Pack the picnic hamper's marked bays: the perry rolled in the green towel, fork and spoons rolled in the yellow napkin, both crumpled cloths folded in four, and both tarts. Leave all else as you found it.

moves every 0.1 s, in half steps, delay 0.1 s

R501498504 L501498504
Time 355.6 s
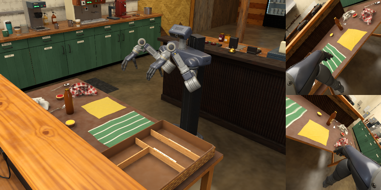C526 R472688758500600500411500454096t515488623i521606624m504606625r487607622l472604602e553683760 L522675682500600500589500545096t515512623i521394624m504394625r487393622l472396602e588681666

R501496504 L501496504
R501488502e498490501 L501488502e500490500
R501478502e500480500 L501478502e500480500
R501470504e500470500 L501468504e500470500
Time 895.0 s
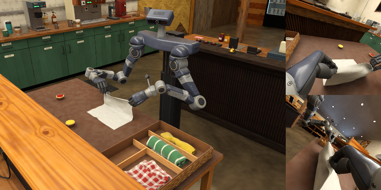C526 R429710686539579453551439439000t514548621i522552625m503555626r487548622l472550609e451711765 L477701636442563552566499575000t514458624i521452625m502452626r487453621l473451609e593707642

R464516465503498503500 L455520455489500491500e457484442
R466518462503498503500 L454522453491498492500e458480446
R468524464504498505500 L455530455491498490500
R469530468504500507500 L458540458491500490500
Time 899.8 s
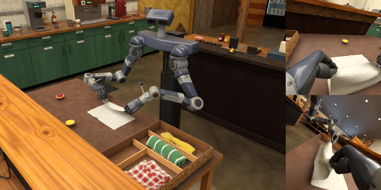C526 R427724684538582457554443438000t514548621i522552625m503555626r487548622l472550609e449710765 L472716631449572546567500575000t514457624i521452625m502452626r487453621l473451609e589707639

R466526464504500505500 L457538455491500492500
R469520468503500503500 L463534461491498492500
R472516469503500503500 L464530465491498492500
R472516469503500503500 L467528466491498492500
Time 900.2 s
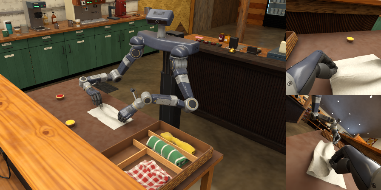C526 R418730675536585461557447437000t514548621i522552625m503555626r487548622l472550609e439704757 L461727620455579541567499575000t514457624i521451625m502452626r487453621l473451609e577704628

R473512473503502503500 L472522471e469484474
R477508478 L475516474498500499500
R481506479501500504500e477476478 L478512477498500499500
R483504480 L482508481498500499500
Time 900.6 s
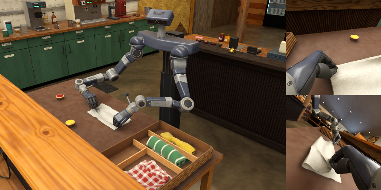C526 R412733669534586462557449436000t514548621i522552625m503555626r487548622l472550609e433699751 L454732613458582538566500575000t514457624i521451625m502452626r487453621l473451609e571700623

R488502489 L490504488
hold
hold
hold
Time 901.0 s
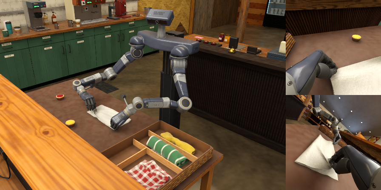C526 R409734667533586462558450436000t514548621i522552625m503555626r487548622l472550609e432698749 L452733611458583538566500575000t514457624i521451625m502452626r487453621l473451609e569700622

hold
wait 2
R502500501
hold
hold
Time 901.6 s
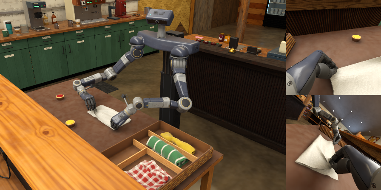C526 R409734667533586462558450436000t514548621i522552625m503555626r487548622l472550609e432698749 L452733611458583537566500575000t514457624i521451625m502452626r487453621l473451609e569700623

hold
R500498500t503514493i498489495m501492497r500501500l500501500 Lt504477489i499514494m503506496r500498501l499499500
R500496500t502501499i499498498m501499498r500507501l500506500 L502498499t503492495i500500499m502497498r500491501l497492501
R500494500t501486503i499508500m501507500r500513500l500512500 Lt501509500i501488500m500485499r500486501l499483501
R501494502t500481503i500511500m501510499r501510500l500514500 L500498500t500516501i501488499m500486500r500486500l501486500
R501496502t500479504m501509500r500509499l500509500 L500498500t500518502i501483499m500484500r501492499l501490499
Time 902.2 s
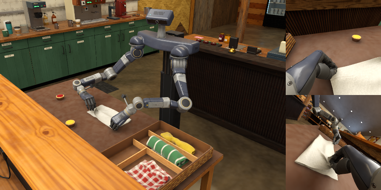C526 R409734667533587462558450435000t515546621i522556625m504557625r487555622l472556609e432697749 L452733611458583537566500575000t515458623i520448626m504447625r487445622l471442610e569700622

R497496503t500490501i500505500m500504500r500506500l500506500 L501496498t500510501i500490500m501492500r500493499l501494499
R487492506t500497500i499502500 L506492492t500503500m500497500r500495500
R478488511 L512488484
R475486514t500501500 L515484479
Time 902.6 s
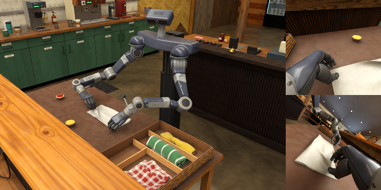C526 R407733667533586462558450435021t515528624i521564625m504565625r488565621l472567609e431696749 L452732610458583537566500575026t515474624i521433625m504432625r488434621l473431609e569699622

R475484514 L516480478
R479470515 L519468482
R484454517 L521454485
R485446519 L523448485e513476481
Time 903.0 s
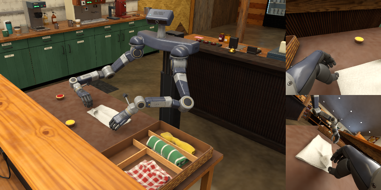C526 R402729670533586462558450436021t515529624i521565625m504565625r488565622l472567609e428693748 L455727605458583537566500575026t515474624i521433625m504433625r487433622l473431609e572697620

R486450517 L521450487e513476481
R491470511 L512470492
R499490504 L504490499
hold
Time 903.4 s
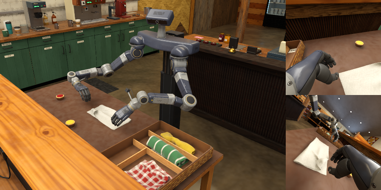C526 R398719673533587462558450436021t515529624i521565625m504565625r488565622l472567609e425690750 L459718603458583537566500575026t515474624i521433625m504433625r487433622l473430609e575693617

hold
L502500501
hold
R504498501
L502500501
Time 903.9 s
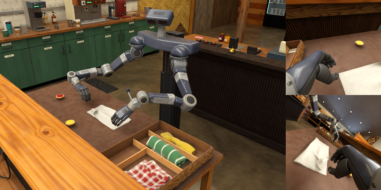C526 R398719673533586462558450436021t515529624i521565625m504565625r488565622l472567609e425690750 L459718602458583537566500575026t515474624i521433625m504433625r487433622l473430609e575693617

hold
hold
hold
R514496492510498512500t500491500i500509500m500509500r500509500l500509500 L500498506494512500500t500508500i500491500m500491500r500491500l500491500
R526494484522494523500t500482500i500517500m500517500r500515500l499518500e494490508 L495496512488526502500t500512500i500488500m500488500r500488500l500490500
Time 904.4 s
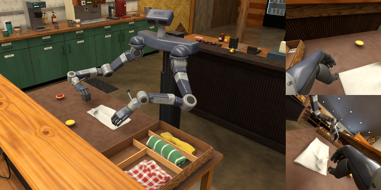C526 R399719673532587463558451435021t515529624i521565625m504565625r488565622l472567609e426690750 L459718603459583537567500574026t515474624i521433625m504433625r487432622l473430609e575693617

R530492482525494526500t500476500i500524500m500524500r500522500l500519500 L493496512486530502500r500490500l500491500
R528492483523494527500t500480500i500520500m500520500r500517501l501518497 L493496512485530500500l500495500
R530492482523494527500r500513500 L495496512485532500500
R530494482523494527500 L493496512487532500500
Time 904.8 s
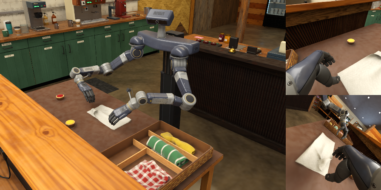C526 R404718669515597482569477432072t515504625i521591625m504591625r488589622l472591608e424688752 L458717605467587537583508556049t515485624i521421625m504421625r487421622l473419609e573690615

R530494482523492527500t500498500 L493496512487530500500
R530498481523492527500 L494496514485530500500e484484488
R529516479522494525500 L494496514486530502500e482484489
R528534477520496523500 L495496512488530502500
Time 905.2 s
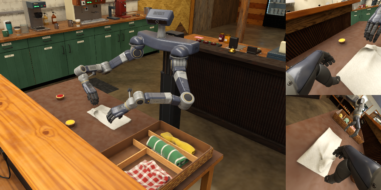C526 R410718666494600500575504434078t515500624i521593625m504593625r488593622l473594607e422684748 L456717608476591534593512533050t515486624i521421625m504421625r487421622l473418609e570687612

R530542476519494521500 L494498514487530500500
R527544479518494519500e498492467 L494496514485530500500
R514546490510498514500e501500481 L494496514485532500500
R499542502 L494496514487530500500
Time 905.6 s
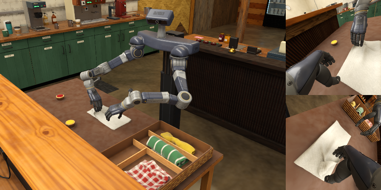C526 R415728661478597513575525439078t515500624i521593625m504593625r488593622l473594607e421682742 L455717610483594529598515509050t515486624i521421625m504421625r487421622l473418609e566684611

R486524515500500500500 L493496517487530500500
R473508523 L494496514485530500500
R470498524 L495502512486528502500
R472496523 L495508512488528502500
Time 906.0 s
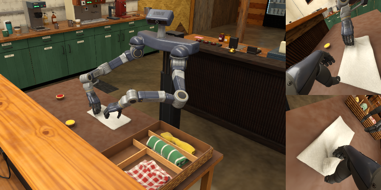C526 R410733664478596514575526439078t515500624i521593625m504593625r488593622l473594607e422684743 L453716613489597523598514484050t515486624i521421625m504421625r487421622l473418609e560682609

R461490522 L497510509489528499500e472486496
R451484523 L497510509487526500500
R449486524 L495510512487526500500
R451494523 L495510512489528499500
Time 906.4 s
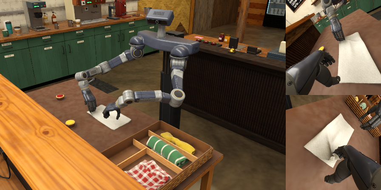C526 R401731669478597514575526439078t515500624i521593625m504593625r488593622l473594607e421682745 L452719615493599515592512463050t515486624i521421625m504421625r487421622l473418609e555680609

R454504522 L497508509488528502500
R458512521 L497508509488526502500
R461510522e494486495 L497510511487526500500
R463498524e491482497 L497510511487528500500
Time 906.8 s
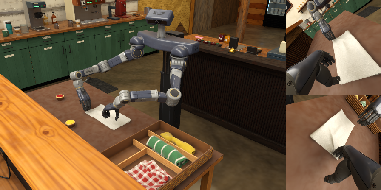C526 R390732674478597514575526439078t515500624i521593625m504593625r488593622l473594607e420680745 L451721616496600507582508443050t515486624i521421625m504421625r487421622l473418609e549679609

R470466524e488474502 L497510511488528502500
R482432524 L498508509490524501500
R511414524 L500504506494514500500
R537416520
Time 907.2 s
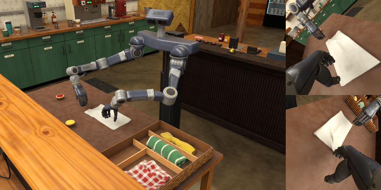C526 R384722679478597514575526439078t515500624i521593625m504593625r488593622l473594607e417674746 L450724618496600500569502428050t515486624i521421625m504421625r487421622l473418609e544677610

R531448512
hold
L502500499500500500500
R502500499
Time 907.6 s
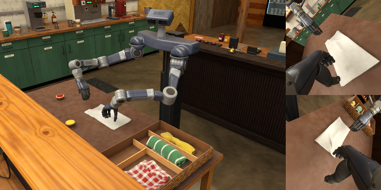C526 R389714681478596514575526439078t515500624i521593625m504593625r488593622l473594607e417673751 L450724618496600499569502428050t515486624i521421625m504421625r487421622l473418609e543677610

hold
hold
hold
hold
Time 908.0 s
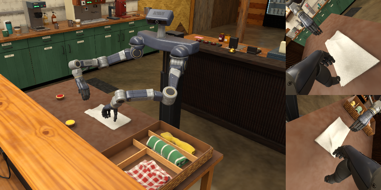C526 R389714681478597514575526439078t515500624i521593625m504593625r488593622l473594607e417673751 L450724618496600499569502427050t515486624i521421625m504421625r487421622l473418609e543677610

L502498501
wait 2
R540500486497502497500t500504500i500495500m500496500r500497500l500489502
R575502473494504494500t500512500i500487500m500488500r500489500l500488502e509524503
R587502470494504494500i500487500m500488500r500489500l500490502e511526503
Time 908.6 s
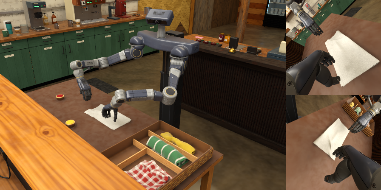C526 R395714679480597512574524438073t515502625i521590625m504591625r488591622l473588608e417674751 L450724618496600499569502428050t515486624i521421625m504421625r487421622l473418609e543677610

R589502469494504494500t500509500i500495500m500495500r500495500e512528498
R588504467494504494500t500503500i500497500m500496500r500496500l500499500e513530494
R587504470494504494500t500498500i500499500m500499500e514530492 L502498499
R587504470494504494500t500505500i500495500m500497500e514528490
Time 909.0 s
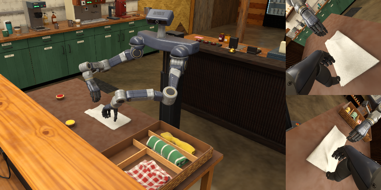C526 R417715670485599508573516434053t515512625i521580625m504581625r488581622l473582609e421682751 L450724618496600499569502428050t515486624i521421625m504421625r487421622l473418609e543677610

R587502470494504494500t500502500i500499500e515526487
R586502468493506492500t500508499i500496500m500497500e514524485
R584504466493506492500t500499500i500501500m500499500
R577510464494502495500m500501500
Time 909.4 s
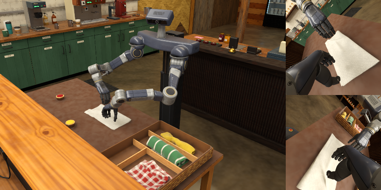C526 R433716664490599505571510431045t515517624i521577625m504578625r488580622l473582609e423687750 L450724618496600499569502427050t515486624i521421625m504421625r487421622l473418609e543677610

R571516458494502495500t500497500m500501500
R568518454
R568518454497502497500
R568520454494502495500e512510465
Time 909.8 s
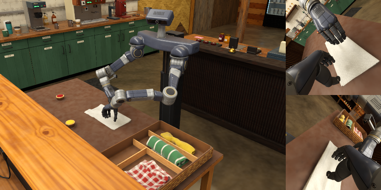C526 R449719654493600502570506429049t515514624i521579625m504579625r488580622l473582609e427691743 L450724618496600499569502428050t515486624i521421625m504421625r487421622l473418609e543677610

R568520454494502495500 L502502501
R566518457494502495500 L501514504
R564520457494502495500 L501528504
R549536468 L501534504
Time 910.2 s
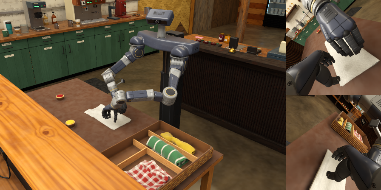C526 R464724644497600499569501428050t515514624i521579625m504579625r488580622l473582609e430694734 L450726618496600499569502427050t515486624i521421625m504421625r487421622l473418609e543678610

R530552482 L501536504e495510506
R514548492 L501534504
R504534499 L501530504
R499522502 L501522504
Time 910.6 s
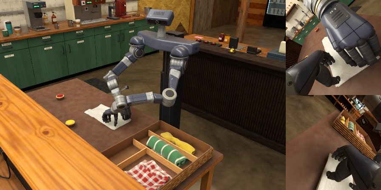C526 R470734639498600498569500428050t515514624i521579625m504579625r488580622l473582609e435698731 L450734619496600499569502428050t515486624i521421625m504421625r487421622l473418609e543680611

R501512504 L501512502
R501504502 L501506502
hold
R501500502
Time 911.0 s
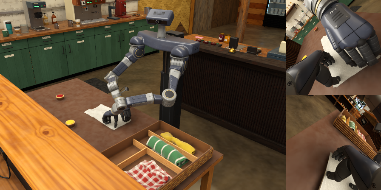C526 R470736640498600497569500428050t515514624i521579625m504579625r488580622l473582609e436699732 L450736619496600499569502428050t515486624i521421625m504421625r487421622l473418609e543682612

Ri501501500
Lm500499500
hold
R501500502t500509500i500492500m500492500r500491500l500491500 Lt500491500i500508500m500508500r500509500l500508500
R499500502t500512500i500488500m500488500r500488500l500487500 L499502502t500488500i500512500m500512500r500512500l500512500
R497500505t500511500i500488500m500488500r500488500l500489500 L497502505t500488500i500512500m500512500r500511500l500511500
R495502506t500505499i500497499m500499499r500495500l500496500 Lt500494500i500505500m500505500l500505500
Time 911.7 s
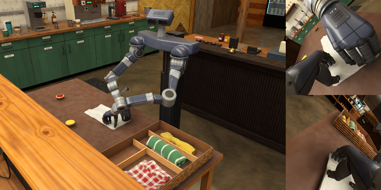C526 R470736640498600497569500428032t515523624i521570625m504570625r488571622l472571609e436699732 L450736619496600499569502428034t515479624i521430625m504430625r487430622l473428609e542682612

R497502505t501516496i499492498m500496498r500495500l500496500e494494502 L497502505t500497500i500503500m500502500l500502500
R497500505t502525492i499487497m500493498r500496500l500496500 L498504507t500497500
R497500505t502524492i500487497 L498504507t501495499i500503499m500502500r500505500l500506500
R497500505i500491498m500494499r500497500l500496500 L498502507t502484496i500508498m500505499r500506500l500507500
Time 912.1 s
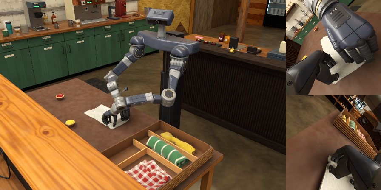C526 R469737641498600497569500428010t515538621i520562624m504565624r488565622l472567609e435699733 L449736619496600499569502428027t515476624i521434625m504434625r487434622l473431609e542682613

R497500505t501505499i500495499r500496500l500496500 L498502507t503477493i500512497m501507498
R497500505t501500501i500497500m500497500 L497502505t502484495i500509498r500503500l500503500
Rt500497502i500498500r500496499l500497500 Lt500496499i500504499m500502500r500503500l500503500
Rt500496502i500499500l500497500 Lt499502501i500502500r500503500l500503500
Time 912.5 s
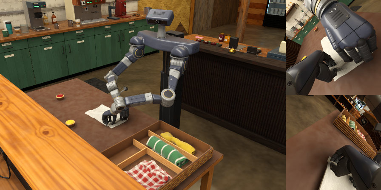C526 R468737641498600497569500428003t515543620i521560624m504562624r488561622l472562609e435699734 L448737620496600499569502428003t517459620i521442624m505440624r487440622l473438609e541682613

Rt500495502m500499501r500497500 Lt499504502i500501501r500503500l500503500
Rt500495502i500500501l500498500 L501500502t499505502i500500501m500500501
Rr500498500 Lt499504502m500500501r500502500l500502500
Rt500497501r500498500l500499500 Lt499503501r500502500l500502500
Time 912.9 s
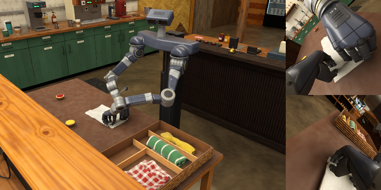C526 R468737641498600497569500428008t515537623i521559625m504560625r488557622l472559609e435699734 L448737620496600499569502428007t516464622i521443625m504441624r487443622l473442609e541682613

Rm500499500r500498500l500498500 Lm500501500r500502500
Lt499502501r500502500l500502500
Rt500501500
Rt501508498i500496499m500498499 Lt500493498i500504499m500502500
R499502502t502518494i500491497m500495498 L501502502t501484494i499509497m500505498
Rt503524489i500487495m500493497r500499500 Lt503476490i499513495m500507497r500501500
